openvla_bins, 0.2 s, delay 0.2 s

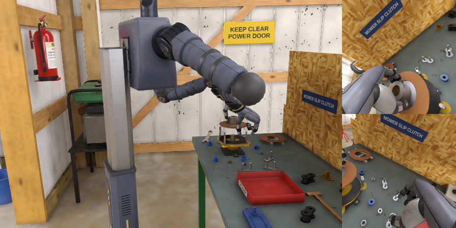R 320 77 1261, -3 88 48, 100 -1 8, 26, tips 15 18 125, 15 75 125, 6 43 74, -10 40 66, -21 40 59. L 309 28 1471, 3 97 23, -100 4 -5, 37, tips 15 -20 124, 25 -72 126, 6 -73 125, -10 -43 56, -22 -42 51. Base. Camera 553, -3 -97 -24

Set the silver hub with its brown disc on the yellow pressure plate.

128 128 128 128 128 128 69 128 128 128 128 128 128 128 128 128 128 128 128 128 128 128 138 121 158 129 128 128 59 128 128 128 128 128 128 128 128 128 128 128 128 128 128 128 128 128 128
